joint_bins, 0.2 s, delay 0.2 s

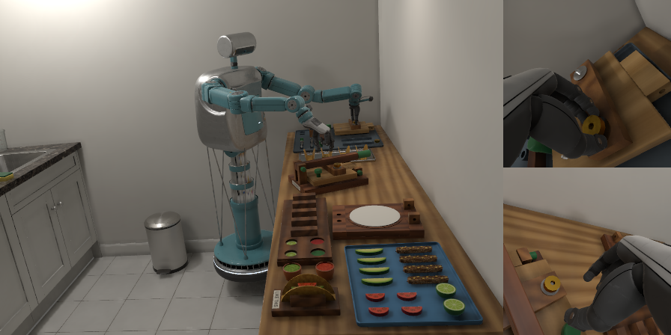R joints 89 35 -82 41 -102 52 -155, 703 -375 186, 4 16 -99, 97 -25 -1, 28, tips 14 17 124, 15 77 125, 6 43 74. L joints 64 14 3 35 -31 -106 102, 545 476 87, 0 0 -100, 53 -85 0, 24, tips 15 -25 125, 24 -64 126, 7 -64 126. Torso joints 367. Base. Camera 1432 -2074 734, -52 80 -31, 85 51 -11

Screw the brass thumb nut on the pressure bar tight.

128 128 128 128 128 128 128 75 128 128 128 128 128 128 128 128 128 103 131 123 174 134 129 89 20 128 127 128 128 129 128 128 129 128 128 128 128 128
